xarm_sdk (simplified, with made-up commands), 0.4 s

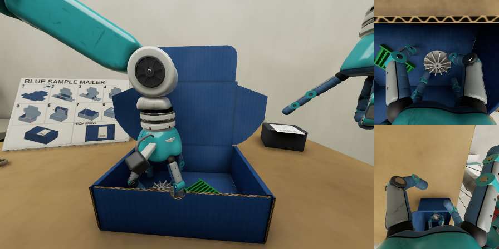R 359 -272 157, -1 0 -100, -65 76 1, 46, tips 0 -30 111, 97 0 108, 0 29 111, -97 0 108. L 388 52 19, 0 1 -100, -65 76 0, 48, tips 0 34 123, 47 0 123, 0 -28 126, -54 0 125. Base. Head 0 14. Camera 171 0 206, 97 0 -25, 0 -100 0
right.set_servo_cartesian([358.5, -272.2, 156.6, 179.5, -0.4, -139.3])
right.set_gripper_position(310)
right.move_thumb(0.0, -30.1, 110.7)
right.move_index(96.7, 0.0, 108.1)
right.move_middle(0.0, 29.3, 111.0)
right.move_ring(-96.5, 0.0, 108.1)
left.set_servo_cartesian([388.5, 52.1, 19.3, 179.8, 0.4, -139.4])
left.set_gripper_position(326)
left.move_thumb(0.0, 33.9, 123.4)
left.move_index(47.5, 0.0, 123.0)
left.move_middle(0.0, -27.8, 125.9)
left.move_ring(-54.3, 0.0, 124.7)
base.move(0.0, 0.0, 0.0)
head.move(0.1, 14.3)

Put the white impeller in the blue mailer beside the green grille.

right.set_gripper_position(311)
right.move_thumb(0.0, -30.8, 110.9)
right.move_index(97.1, 0.0, 107.6)
right.move_middle(0.0, 29.5, 111.1)
right.move_ring(-96.6, 0.0, 107.5)
left.set_servo_cartesian([388.5, 52.1, 19.0, 179.9, 0.4, -139.3])
left.set_gripper_position(563)
left.move_thumb(0.0, 59.1, 120.4)
left.move_index(47.8, 0.0, 123.0)
left.move_middle(0.0, -42.6, 125.8)
left.move_ring(-48.3, 0.0, 122.7)
